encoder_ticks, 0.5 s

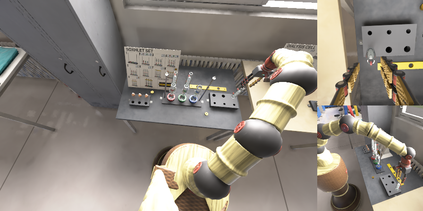R joints 22 46 19 54 0 59 -33, 744 -287 953, 0 0 -100, -19 98 0, 50. Torso joints 268. Base. Camera 38 206 1737, 40 12 -91, 29 -96 0
2298,2576,2270,2664,2050,2724,1672,50,268,0,0,2048

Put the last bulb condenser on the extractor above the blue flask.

2298,2600,2277,2657,2050,2701,1672,36,268,0,0,2048
